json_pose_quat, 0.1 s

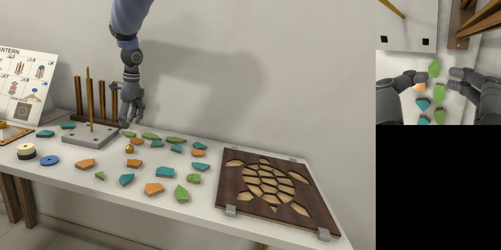R 713 -596 48, 0 0 -100, 95 -30 0, 39, tips 0 -32 158, 15 30 160, -15 30 160. Base. Camera -91 -711 409, 91 -13 -39, -9 -99 11
{"arm": {"position": [0.713, -0.596, 0.048], "rotation": [0.002, -0.805, -0.593, -0.001], "gripper": 0.039, "thumb": [0.000, -0.032, 0.158], "index": [0.015, 0.030, 0.160], "middle": [-0.015, 0.030, 0.160]}, "base": [0.000, 0.000, 0.000]}

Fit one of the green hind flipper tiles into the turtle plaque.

{"arm": {"position": [0.705, -0.588, 0.050], "rotation": [0.001, -0.826, -0.564, 0.003], "gripper": 0.040, "thumb": [0.000, -0.032, 0.159]}}
